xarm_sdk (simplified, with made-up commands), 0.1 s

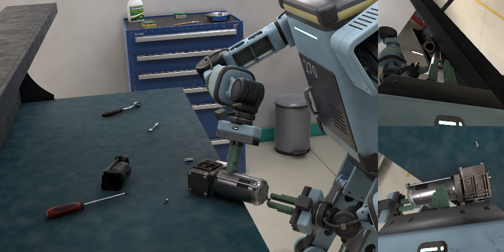R 372 83 85, 31 31 -90, 72 -69 2, 0. L 269 134 0, 71 -70 1, 58 58 -57, 14. Base. Camera 655 1385 697, -13 -93 -34, -99 15 -5
right.set_servo_cartesian([371.9, 82.5, 85.5, 179.0, -26.1, 46.6])
right.set_gripper_position(0)
left.set_servo_cartesian([269.3, 133.8, -0.1, -88.9, 55.4, -133.7])
left.set_gripper_position(105)
base.move(0.0, 0.0, 0.0)

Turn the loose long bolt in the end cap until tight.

right.set_servo_cartesian([372.0, 82.5, 75.5, 179.1, -25.4, 46.5])
left.set_servo_cartesian([269.3, 133.9, 1.4, -88.7, 28.5, -134.0])
left.set_gripper_position(170)
base.move(0.0, -0.1, 0.0)
